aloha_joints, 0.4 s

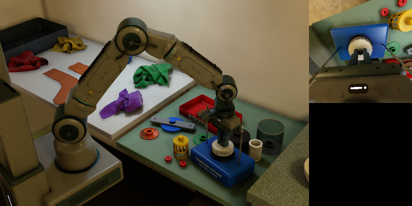R joints 35 33 -6 97 4 50 -39, 467 -350 900, 0 0 -100, 7 100 0, 15. Torso joints 470. Base. Camera -426 -1059 1792, 54 65 -54, 75 -66 -5
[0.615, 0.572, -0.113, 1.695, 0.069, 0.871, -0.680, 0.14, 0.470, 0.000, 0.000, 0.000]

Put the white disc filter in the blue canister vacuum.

[0.616, 0.584, -0.111, 1.703, 0.071, 0.850, -0.682, 0.09, 0.470, 0.000, 0.000, 0.000]
